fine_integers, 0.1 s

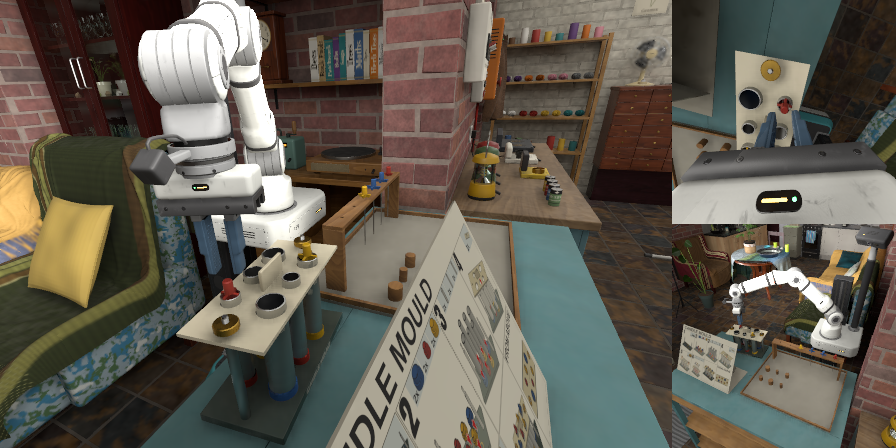R 384 -561 213, 1 0 -100, -94 -34 -1, 22. Base. Camera 667 -841 416, -38 84 -39, 92 40 -5
38351,-56060,21276,-25727,17957,-53,2155,0,0,0

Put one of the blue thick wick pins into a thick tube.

38655,-51287,22647,-25649,18065,-40,2155,16,-3,2
